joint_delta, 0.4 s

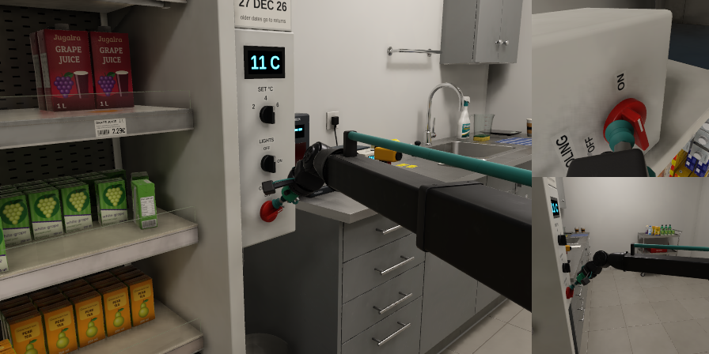R joints 71 89 302 282 28 -46 42, 494 -1112 1019, 54 -54 -65, -57 33 -75, 40. Torso joints 658. Camera 438 -94 1315, 8 -97 -22, -100 -7 -2

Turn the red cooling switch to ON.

R502495502502504503494500
